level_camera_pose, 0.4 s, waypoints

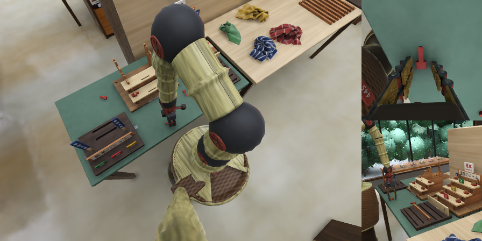R -60 910 348, 0 100 0, -30 0 95, 40. Base. Camera 911, 0 93 36, 100 0 0
R485727337500600500470500595040 B500500500

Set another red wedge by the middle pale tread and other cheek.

R485727337500600500470500595009
